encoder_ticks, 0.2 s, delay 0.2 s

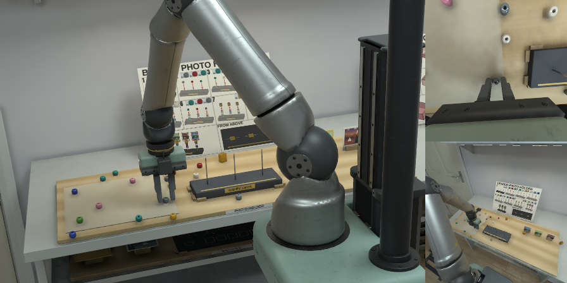R joints 36 32 -23 122 23 31 12, 281 -352 33, 0 0 -100, -100 -3 0, 21. Torso joints 492. Base. Camera 416 990 682, -18 -92 -36, -97 22 -6
2461,2408,1790,3433,2310,2396,2186,21,492,0,0,2048

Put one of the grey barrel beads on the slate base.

2465,2414,1795,3433,2315,2389,2181,21,492,0,0,2048
